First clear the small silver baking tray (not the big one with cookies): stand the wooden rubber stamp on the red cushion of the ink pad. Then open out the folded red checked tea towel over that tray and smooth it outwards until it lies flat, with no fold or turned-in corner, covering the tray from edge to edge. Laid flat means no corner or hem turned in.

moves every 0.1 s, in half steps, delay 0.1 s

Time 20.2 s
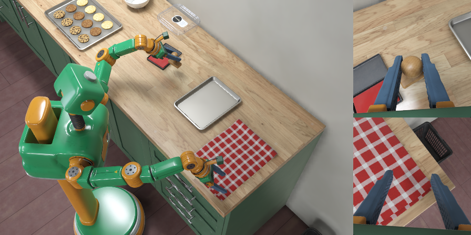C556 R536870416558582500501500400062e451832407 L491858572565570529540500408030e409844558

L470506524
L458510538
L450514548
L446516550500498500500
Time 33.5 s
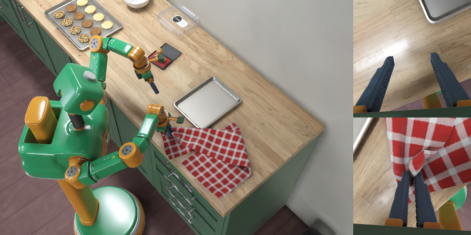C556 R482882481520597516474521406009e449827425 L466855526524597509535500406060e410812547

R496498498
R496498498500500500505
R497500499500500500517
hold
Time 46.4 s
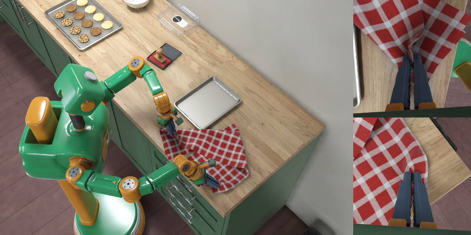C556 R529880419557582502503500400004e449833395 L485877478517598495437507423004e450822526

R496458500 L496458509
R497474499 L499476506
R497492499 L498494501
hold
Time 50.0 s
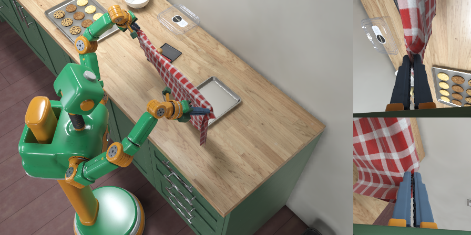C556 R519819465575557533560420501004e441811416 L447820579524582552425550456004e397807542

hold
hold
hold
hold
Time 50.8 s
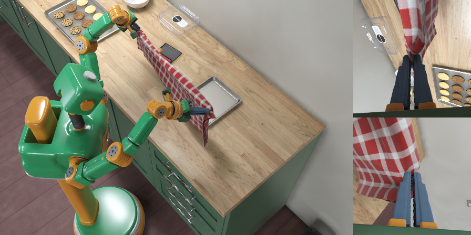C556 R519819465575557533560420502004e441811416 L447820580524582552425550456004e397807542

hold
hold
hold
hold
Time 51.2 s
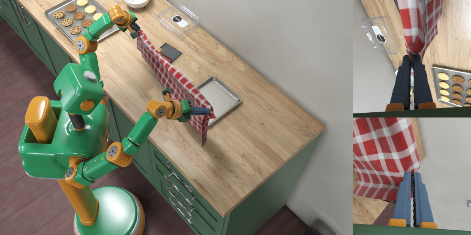C556 R519819465575557533560420502004e441811416 L447820580524582552425550456004e397807542

hold
hold
hold
hold
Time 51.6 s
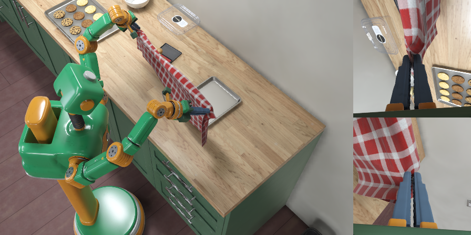C556 R519819465575557533560420502004e441811416 L447820580524582552425550456004e397807542

hold
hold
hold
hold
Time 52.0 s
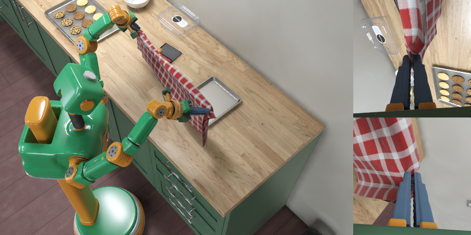C556 R519819465575557533560420502004e441811416 L447820580524582552425550456004e397807542

hold
hold
hold
hold
hold
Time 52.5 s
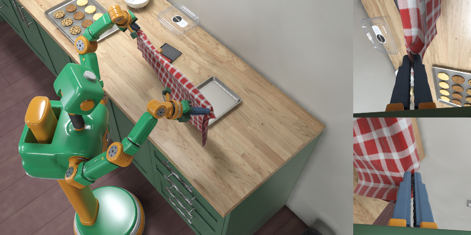C556 R519819465575557533560420502004e441811416 L447820580524582552425550456004e397807542

R497516495498502501500 L497514499499500503500
R498532497496502505500 L497532499496502505500e490510506
R497546495496500509500 L494550499492504505500e484514508
R492560491494500513500 L490562495489504505500e479520511
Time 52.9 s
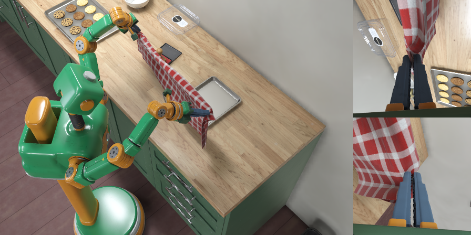C556 R519823466573560532562422503004e442811415 L446825580523584550424547456004e396808543

R480566479492502517500 L482564486487504506500e474524511
R468566471491502520500 L468562475484504505500e467524507
R457566461488502522500 L457562465480504506500e461530506
R451566455486502523500 L451558460480504506500
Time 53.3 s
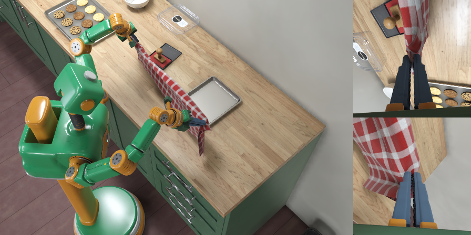C556 R515837462565570528572431507003e444814410 L442840577521589539420539454004e389814545

R448566455487502525500 L451558460480504506500
R448566455486502527500 L451560460479502508500
R451564455485502526500 L450558461480502510500
R451562455487504525500 L452554461483502511500
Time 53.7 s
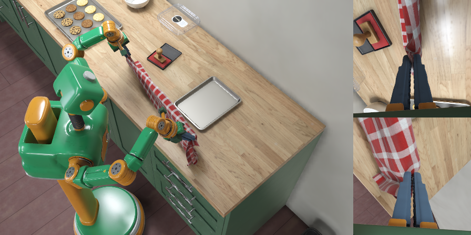C556 R503853452550584519584447514003e444817400 L431855567518596523417527451004e378824546

R451560455489502524500 L452552461483502511500
R452558457489502524500 L452552461483500511500
R452556457489502524500 L452550461484500512500
R453556459489502524500 L453550463485500514500
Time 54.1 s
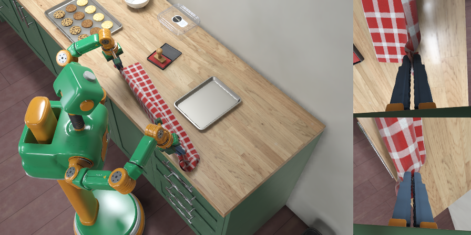C556 R494864444537592513591461516003e444819395 L422865560512598513415517449004e372829544

R456556459489502524500 L456548464487500513500
R457552461490502522500 L458546467489500512500
R463544467493500519500 L463538471490500511500e488534496
R470534471495500515500 L472528478491500508500e495538503
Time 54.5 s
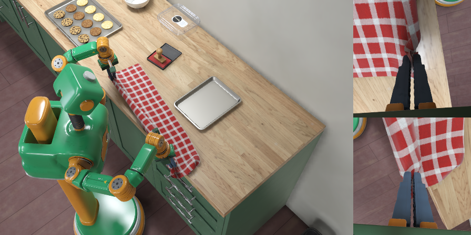C556 R484875437522597507596477518003e444823391 L413876553504600503414505449004e366834540

R480520484496502509500 L484516489e502522503
L492504495499500503500
R498500497 L496500498
hold
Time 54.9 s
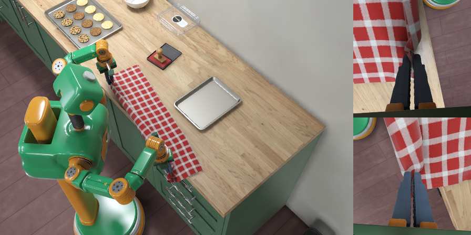C556 R481879434517598505597482518003e444825389 L411879551501600500414501449004e365840540

hold
hold
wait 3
R508480505502500492500 L506484506503500498500
R518460514505500485500 L516464514507500493500
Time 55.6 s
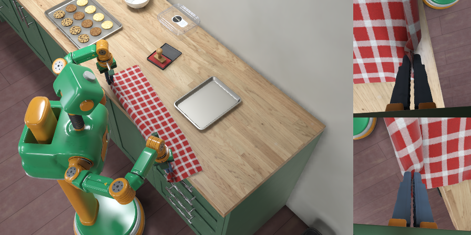C556 R482878434518598505597482518003e444825389 L411879551501600501414501449004e365840540

R528442525508500479500e493472511 L524448520510498489500
R536426532509500473500e491466515 L532436525513498487500
R540418534511500469500 L534430528516498488500e522458510
R543414535512498466500 L537426529516498488500e522446501
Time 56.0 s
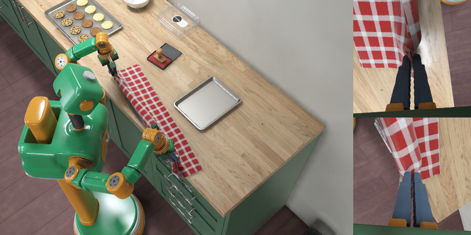C556 R489864441534593511592464516003e443819391 L417866556508599509415512449004e369835543

R544416536515498467500 L540424529518500487500e527450502
R545418538516500469500 L542426533520498487500e531456504
R550422542515500467500 L547426537523498488500
R555426543515498467500 L550424542525498487500
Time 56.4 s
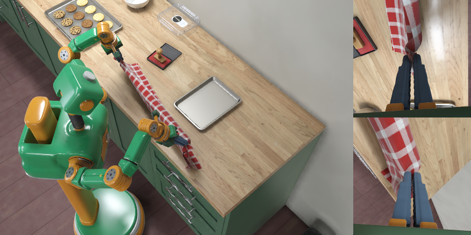C556 R499846450555581520581442511003e441814396 L427850563516596522417526450004e376824544

R556430545517498466500 L553426543528496487500
R556430545518498468500 L554426544529496489500
R554436541517498471500 L550432542527496490500
R549446537517498471500 L546440540524496492500
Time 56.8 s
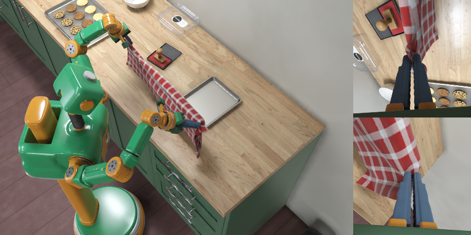C556 R512831460571564529566425505003e442813403 L438833573522589540421540454004e385813543

R537470529513498475500 L534466531517498497500
R524498520509498485500 L522494519509498499500
R511522510505500492500 L508516509502500499500
R500538500 L497534499494500501500
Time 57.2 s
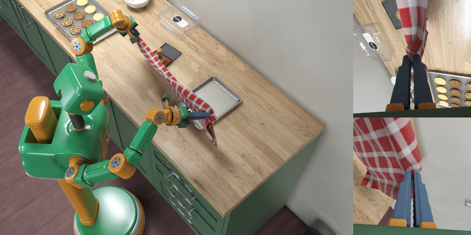C556 R520827466579551535555416499003e444814407 L446829579522585548422545457004e392808542

R489548490500500500500 L484546489488502503500
R481554481497500502500 L472550478485502502500
R472556475496502505500 L461552468483502503500
R469558472496502505500 L456556464482504504500
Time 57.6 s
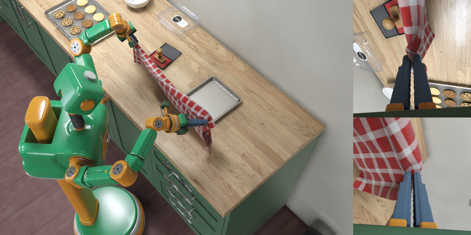C556 R518838464579551534555416500003e445817401 L442839576521589540421540454004e389814545

R468560471494502506500 L452558461481504507500
R468560471494502506500 L451558463481504507500
R468558471494502506500 L450558461480502510500
R468558471494502506500e494508475 L452556461481502512500
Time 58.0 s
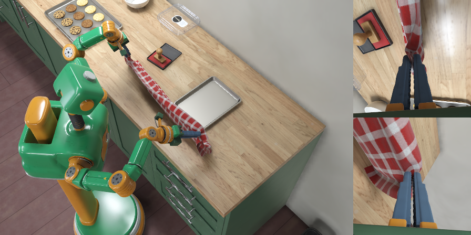C556 R511851458577555532558418502003e444821393 L432853568519595526418530451004e380823547

R469554472494502506500 L453552463483502511500
R469550472494502506500 L453550463483500511500
R469548472494502506500 L456550464484500512500
R470550471494502506500 L456550464486502511500
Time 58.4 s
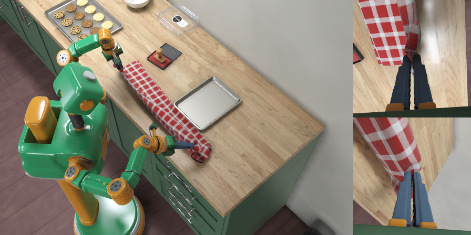C556 R504863453576559529560420504003e443823388 L422865560512598513416517449004e372830544

R471548473494502506500 L456548464486502511500
R472546475494502506500 L457546465487500513500
R475538478496500505500 L466538472490500511500e487524491
R479530482498500504500 L475528478492500510500e497530502
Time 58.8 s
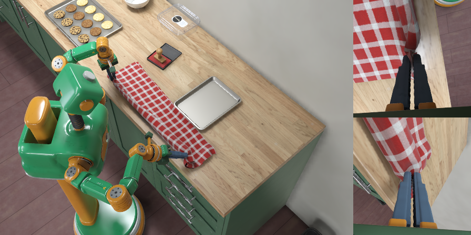C556 R498873447573563526564423506003e442827383 L413876553504600503414505449004e366835540

R488518489 L483516487e499522503
hold
hold
hold
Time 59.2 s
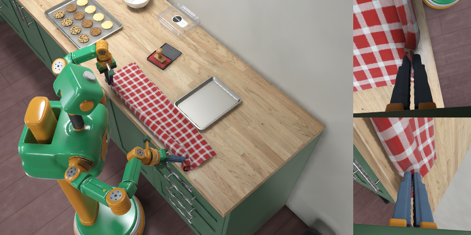C556 R496876446573564525565424507003e441829381 L411879551501600500414501449004e365840540

L499500498
hold
R501500497
hold
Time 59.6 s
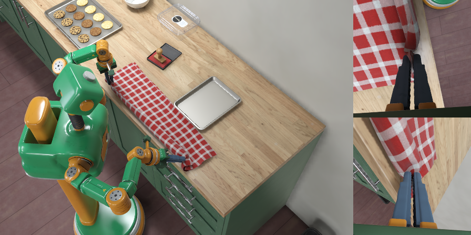C556 R496876446573564525565424507003e441829381 L411879551500600500414501449004e365840540

hold
hold
hold
hold
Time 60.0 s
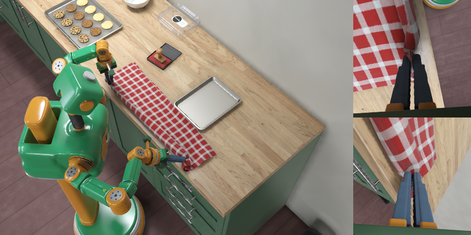C556 R496876446573564525565424507003e441829381 L411879551500600500414501449004e365840540

hold
R492500491
R483502485 L496502498
R477504479
R475506478500502500517 L495502496500500500516e502512503
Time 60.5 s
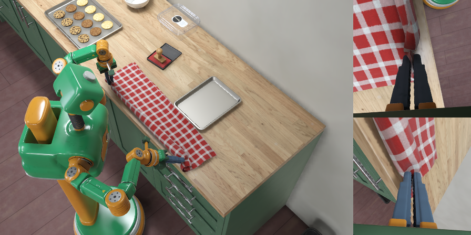C556 R494877444573564525564424507003e440830380 L411879551500600500414500449004e365840540

R480504484 L496502498e501508502
R485502491498500501529 L497502499500500500525e500502500
R486500492 L500496500
R485496491 L502488499
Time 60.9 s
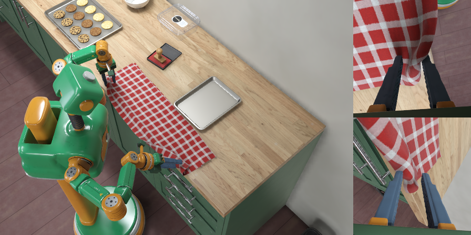C556 R490877441573564525565424507040e437830377 L410880550500600500414500449039e365841540

R480484487 L504472502
R474472485 L506456506
R475468487505504504500 L510452508502492499500
R483466492511508510508 L515456512502480499509e514456503
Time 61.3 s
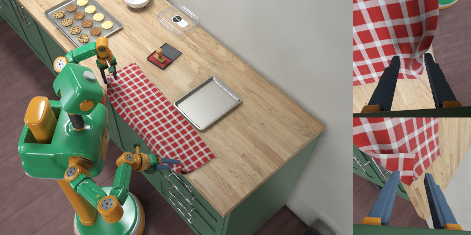C556 R486874439573564525565424507040e434828374 L411874551500600500414500449040e368838542

R500468504520516521500e493474507 L521468515502458496500e514458500
R518472514527524532509 L528482518503438493512e513466499
R527474521530530536500 L533492522503428493500
R528474522530534536505 L534496524503426493505
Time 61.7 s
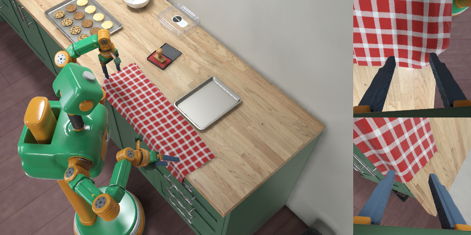C556 R486867439565572526576435488055e433823375 L416867555502600502433503425055e371829543

R531482523528536537500 L531498523502426492500
R535492525527538535500 L530502521503424489500
R540510527521540534500 L531512523503424489500
R544524529518542533500 L529518524501426490500
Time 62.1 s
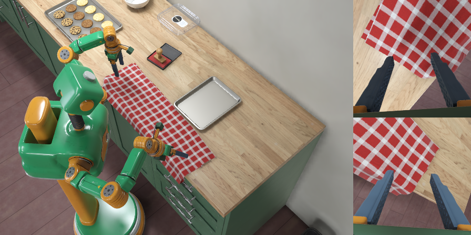C556 R493863445550583526582465455060e439821385 L423866560505600504485505401060e375823543

R547530530515544531500 L531522523498426489500
R547534530512544530500 L531524523500426488500e517508515
R540530527509538525500 L525520522501436490500e513514518
R532524520506532520500 L520516516499448491500e512506511
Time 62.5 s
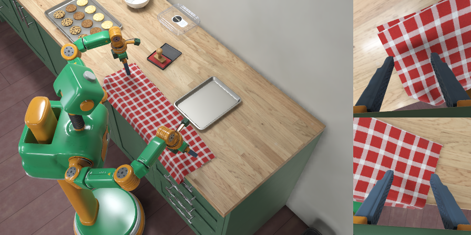C556 R503869452534592522568492427060e448823403 L431871566509599507542503409060e378822545

R517514508504520510500 L510508508499470494500
R504506500
hold
R500500496499500498500
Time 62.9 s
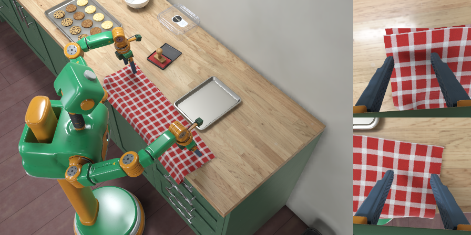C556 R508873456528594520557501418060e450826414 L434873569511599508563500422060e380823547

hold
R499500498
hold
hold
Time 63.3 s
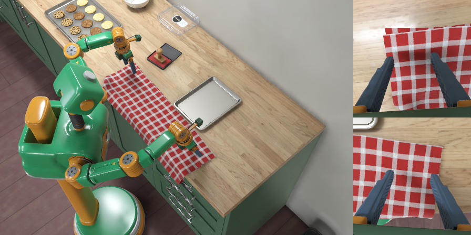C556 R508873456528594519557500418060e450826415 L434873569511599509562500422060e380823547

R495500496 L497498495
R495500496 L499498494
hold
hold
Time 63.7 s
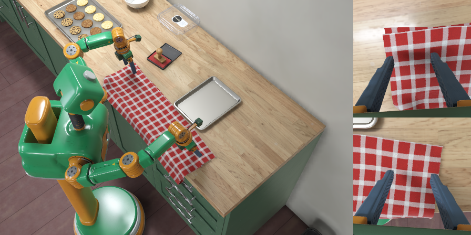C556 R508873455528594519557500418060e450826414 L434873568511599509562500422060e380823547

hold
R505512504502502496500 L501512497
R511526510506504491500 L502526496
R514534510508504490500 L504534495
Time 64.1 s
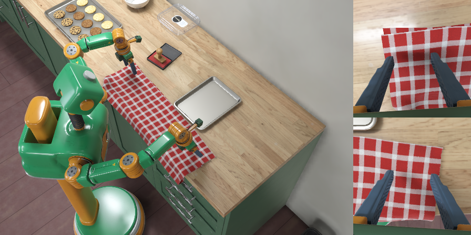C556 R509875456530593520556500417060e450827414 L434875568511599509562500422060e380823547

R513536509506504491500 L504534495
R506530506 L501528497
R500522500 L499522498
R499514498 L499514498
